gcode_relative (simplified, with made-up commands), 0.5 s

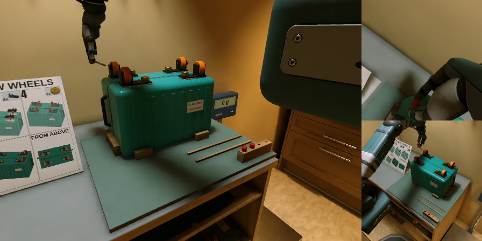R 756 112 313, -35 18 -92, 91 -18 -38, 4, tips 16 33 124, 17 58 125, 6 45 63. Base. Camera 57 334 399, 69 -60 -41, -65 -76 1

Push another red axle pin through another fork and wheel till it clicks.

G91 G1 X10.0 Y-7.9 Z-9.6 A-0.6 B1.2 C0.8 S0.0
